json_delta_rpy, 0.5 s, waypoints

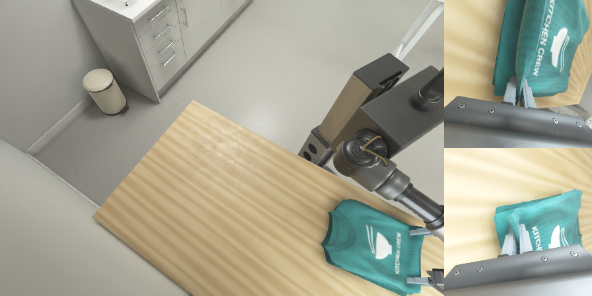R 532 -192 843, -35 -47 -81, -67 -48 56, 8. L 420 -39 843, -30 -52 -80, -67 -48 57, 9. Base. Camera 140 -797 1937, -40 23 -89, 52 85 -1

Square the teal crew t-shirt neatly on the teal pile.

{"right": {"position": {"x": 2.3, "y": 0.5, "z": 6.9}, "rotation": {"roll": 0.3, "pitch": -0.5, "yaw": 0.0}, "grip": 0.26}, "left": {"position": {"x": 1.5, "y": 0.4, "z": 6.6}, "rotation": {"roll": 0.5, "pitch": -0.5, "yaw": 0.1}, "grip": 0.26}, "base": {"forward": 0.1, "left": 0.0, "turn_left": 0.0}}
